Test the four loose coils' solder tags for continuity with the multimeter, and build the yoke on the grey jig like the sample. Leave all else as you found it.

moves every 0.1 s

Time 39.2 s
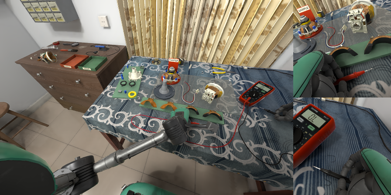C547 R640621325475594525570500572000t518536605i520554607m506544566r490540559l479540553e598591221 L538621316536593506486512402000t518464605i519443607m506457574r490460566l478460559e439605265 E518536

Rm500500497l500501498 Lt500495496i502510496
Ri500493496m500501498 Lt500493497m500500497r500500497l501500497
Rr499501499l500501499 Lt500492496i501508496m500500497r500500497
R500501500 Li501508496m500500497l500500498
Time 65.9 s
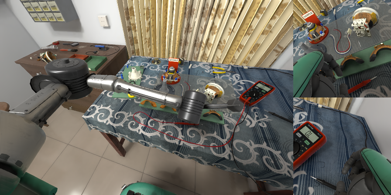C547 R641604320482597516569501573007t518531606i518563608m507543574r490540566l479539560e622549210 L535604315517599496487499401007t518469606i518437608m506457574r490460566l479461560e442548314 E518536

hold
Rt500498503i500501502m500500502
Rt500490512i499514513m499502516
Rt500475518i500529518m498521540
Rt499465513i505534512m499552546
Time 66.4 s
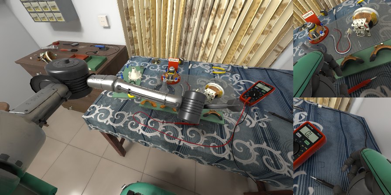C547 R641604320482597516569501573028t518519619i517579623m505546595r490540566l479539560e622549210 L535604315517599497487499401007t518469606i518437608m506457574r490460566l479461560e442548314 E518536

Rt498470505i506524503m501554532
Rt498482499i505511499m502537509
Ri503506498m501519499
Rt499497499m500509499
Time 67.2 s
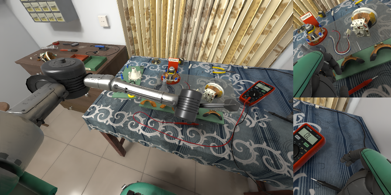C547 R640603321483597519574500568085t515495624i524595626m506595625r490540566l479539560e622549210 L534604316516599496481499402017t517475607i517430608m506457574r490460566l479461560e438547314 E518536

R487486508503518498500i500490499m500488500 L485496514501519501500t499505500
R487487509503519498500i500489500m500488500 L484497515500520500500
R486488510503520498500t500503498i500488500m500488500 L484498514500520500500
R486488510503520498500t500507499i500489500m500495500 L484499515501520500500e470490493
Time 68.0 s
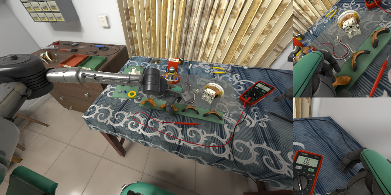C547 R630593329502595531597491521045t515514625i524575625m506575625r490540566l479539560e619555224 L522603327510599490433500426024t516480607i517426608m506457574r490460566l479461560e416541309 E518536

R485491511502520497500t500502500i500499500m500499500r500501500l501500500 L485501515501520500500
R485492512502520497500t500505500i500501500 L485502514501521500500
R485491512502520497500r500500501e484504536 L484502515501520500500
R484492512502519497500m500501500e482502536 L484502515501520501500
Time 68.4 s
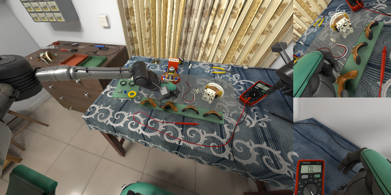C547 R625590333514594531599487493040t515519625i524574625m506574625r490541566l479539560e614558237 L516604333508599489415501447024t516480607i517426608m506457574r490460566l479461560e410540306 E518536

R484492512502519496500e480501536 L485502515501520501500
R484494512501520496500 L485503514501521500500
R484495513501520497500 L484504514502521500500
R483497514501519497500e476488537 L484503515502520500500
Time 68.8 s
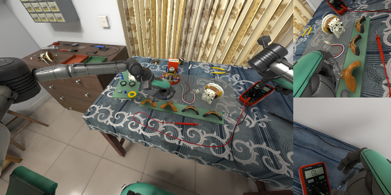C547 R619587338527592528593483467040t515519625i524574625m506574625r490540566l479539560e605559252 L509605339504599489404501472024t516480607i517426608m506457574r490460566l479461560e409541306 E518536

R482499514501519496500e479467537 L485504514501520500500
R488501511501516496500e482466530 L486504514501521500500
R493505507501512498500e484483520 L485505513501521500500
R497508503500506500500e489498510 L485506513502520500500
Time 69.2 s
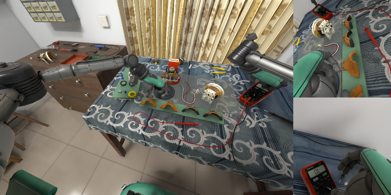C547 R614588342536591522582480447040t515519625i524574625m506574625r490540566l479539560e597549264 L503607345502599489400502500024t516480607i517426608m506457574r490460566l479461560e411545306 E518536

L486507513502520500500
L486507513502521500500
R499500499 L486508513501520500500
L488511510501516500500
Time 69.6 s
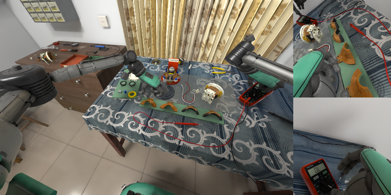C547 R614589343537591521581480445040t515519625i524574625m506574625r490540566l479539560e596549265 L497610350500600491404502527024t516480607i517426608m506457574r490460566l479461560e416548308 E518536

L492514507501511500500
L496511503500506500500
hold
hold
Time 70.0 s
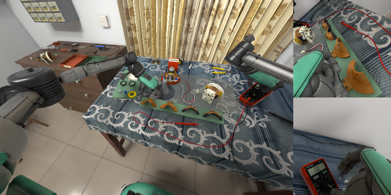C547 R613589343537591521581480446040t515519625i524574625m506574625r490540566l479539560e596549264 L495614352499600491407502537024t516480607i517426608m506457574r490460566l479461560e420550309 E518536

L500499500
hold
R501502500t500505500i500496500m500496500
R503508501t500510500i500490500m500490500
R506514503t500503500i500499500m500499500
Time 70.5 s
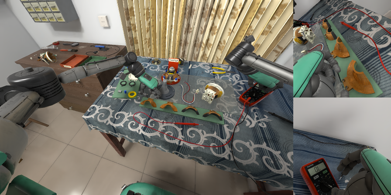C547 R614590343536591521581480446031t515524625i524570625m506570625r490540566l479539560e595550265 L495614352499600491407502537024t516480607i517426608m506457574r490460566l479461560e420550309 E518536

R507517504500501500500t500510498i500496499m500496499r500500498l500500498
R507517504t500503500i500496500m500496500r499500500l499500500
R507517503t500503500i500496500m500496500
R507517503t500501501i500497501m500496501r500500501l500500501
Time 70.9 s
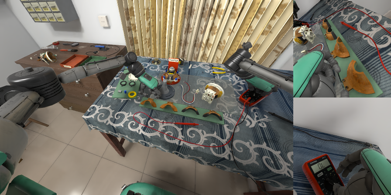C547 R617597345537591520581480445020t515530624i524565625m506565625r490540566l478539559e593553266 L495614352499600491407502537024t516480607i517426608m506457574r490460566l479461560e420550309 E518536

R507516503t500505499i500498500m500497499l501500500
R506515503t499500500i500499500m500499500
R505512502t500499500i500499500
R503508502
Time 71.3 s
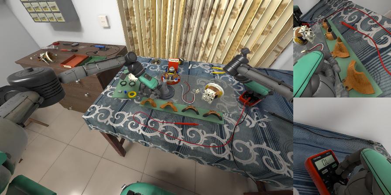C547 R619603346537591520581480445017t515531624i524563625m506562625r490540566l479539559e591555267 L495614352499600491407502537024t516480607i517426608m506457574r490460566l479461560e420550309 E518536

R501504501500500500500m500500501
hold
Rm501501501
R501504501
Ri500498499
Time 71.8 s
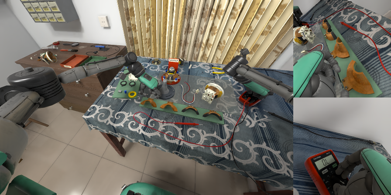C547 R620603346537591520581479444017t515531624i524563626m507562624r490540566l479539559e591555267 L495614352499600492407502537024t516480607i517426608m506457574r490460566l479461560e420550310 E518536

R501502501i500494500m500497501
R500500500i500499500
Rm500497501
Rm500496500
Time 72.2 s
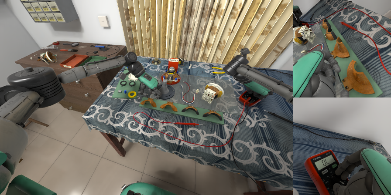C547 R620603346537591520581479444015t515530624i524562626m506559625r490540566l479539559e591555267 L495614352499600491407502537024t516480607i517426608m506457574r490460566l479461560e420550309 E518536

Ri500501500m500496501
Rm500496501
Rm500496501
Rt500502500i500498500m500499500
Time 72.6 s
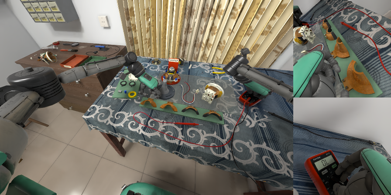C547 R620603346537591520581479444013t515530624i524563626m506555625r490540566l479539559e591555267 L495614352499600492407502537024t516480607i517426608m506457574r490460566l479461560e420550309 E518536

R499502501498495499500t501511497i499494498m499496497r500500498l500500499
R499503501496489498500t502519494i498490497m499493496r500500497l500500497
R499503500492481496500t501515495i499492497m499493496e516497488
R499504500490476495500t500503499i499495499m500497499r500500497l500500497
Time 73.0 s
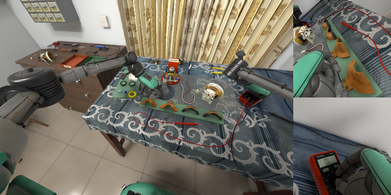C547 R619603346537591520588472461000t516542621i523557624m506553624r490540563l479539557e594555264 L495614352499600492407502537024t516480607i517426608m506457574r490460566l479461560e420550309 E518536

R500504500488472495500t499498501i500497499m500499500r500500497
R500503500488471495500r500501498l500501499
R500503500488471494500
R500504501488471494500
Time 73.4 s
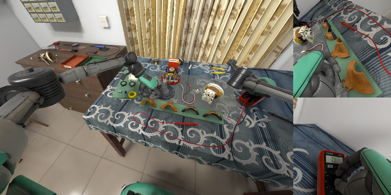C547 R619603346537590521592462501001t518540622i523559625m506552624r490541561l479540555e603553257 L495614352499600492407502537024t516480607i517426608m506457574r490460566l479461560e420550309 E518536

R500504500487471494500e519490480
R500504500487471494500e519488480
R500504500487471494500 Le499497501
R500504500487471495500
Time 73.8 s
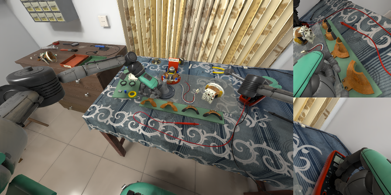C547 R619603346538590520580457542001t517540622i523559625m506552624r490541561l479540555e610548249 L495613352499600492407502537024t516480607i517426608m506457574r490460566l479461560e420550309 E518536

R500504500487471495500
R500505499488471494500
R500505499488471494500t499500500m500499500r500500501
R500505499488471494500
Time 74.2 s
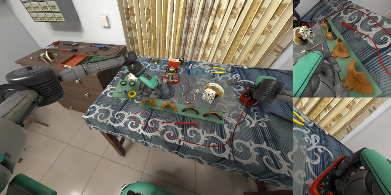C547 R619603346538590520554461575001t517540622i524559624m506552624r490541561l479540555e616545241 L495613352499600492407502537024t516480607i517426608m506457574r490460566l479461560e420549310 E518536

R501505499487471495500e508489484
R500505499487471495500e507488485
R501505499487471495500e506488487
R501505499488471494500e505490489
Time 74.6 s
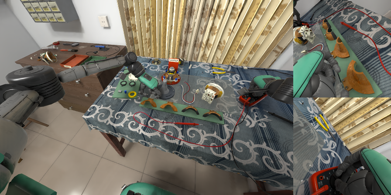C547 R619603346537591520517472595001t516539622i524558624m506552624r490541562l479540555e619541235 L495614352499600491407502537024t516480607i517426608m506457574r490460566l479461560e420549310 E518536

R501505499488471494500e503488494
R501505498487471494500
R501505498487471494500
R502505498487471494500
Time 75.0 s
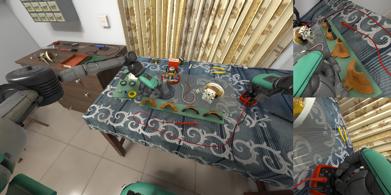C547 R619603346537591520477488597001t516539622i524559624m506552624r490541562l479540555e619535234 L495613352499600492407502537024t516480607i517426608m506457574r490460566l479461560e420549309 E518536

R502505499487472494500
R503504499487473494500
R503504499489476495500
R502505498492481497500
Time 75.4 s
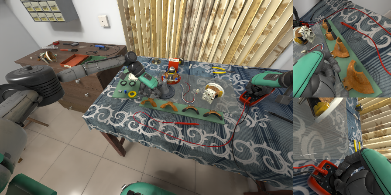C547 R619603346537591520445504583001t518539622i524559625m506551624r490541562l479540555e618532237 L495613352499600492407502537024t516480607i517426608m506457574r490460566l479461560e420549309 E518536

R502505498495489498500
R502505498497495499500
hold
hold
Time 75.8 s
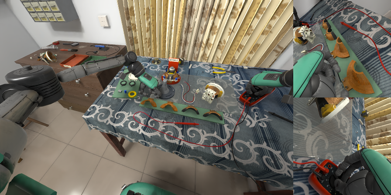C547 R619603346537591520439507579001t517539622i524559625m506551624r490541562l479540555e617533238 L495613352499600492407502537024t516480607i517426608m506457574r490460566l479461560e420549309 E518536

R502503498t499501500
R502501498i500499500
R501500498t500499500i500501500
R500498498t500498500i500501500m500501500
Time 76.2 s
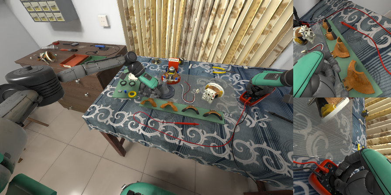C547 R619603345537591520439507579002t517539622i524560625m506552624r490541562l479540555e617533238 L495614352499600491407502537024t516480607i517426608m506457574r490460566l479461560e420549309 E518536

R497492497t500497500i500502500m500502500
R493484496t500497500i500502500m500503500
R490476495i500502500m500504500
R488473494t499497501i500501500m500508500r500500502l500500502
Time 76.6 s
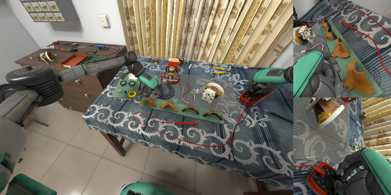C547 R616596344537591520439508579008t517536622i524563625m506556624r490541562l479540555e618531236 L495613352499600491407502537024t516480607i517426608m506457574r490460566l479461560e419549309 E518536

R489475495t498496502m500507501
R492481496
R495489498t499498501m500502501r499500502l500500501
Rt499499500
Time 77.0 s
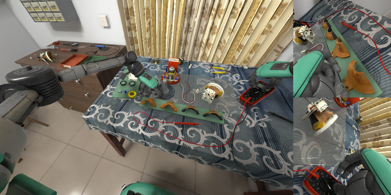C547 R613589342537591520439508579016t515532624i524563625m506562625r490541564l478540558e619528233 L495613352499600491407502537024t516480607i517426608m506457574r490460566l479461560e420549309 E518536

Rl500499501
Ri500500501r500499501
hold
R501503500501503501500l501500501
R504508500504508502500l501500501e501499497
R506513501506514503500e501499496
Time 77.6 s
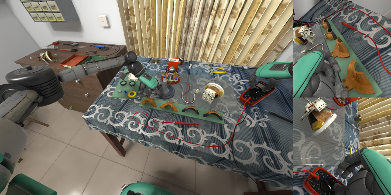C547 R614590343537591519441507581016t515531624i524563626m506562625r490540566l479539559e619528233 L495613352499600491407502537024t516480607i517426608m506457574r490460566l479461560e420549309 E518536

R507515502508517504500e501501497
R507517503508518504500
R507518502508518504500
R506517503507515504500
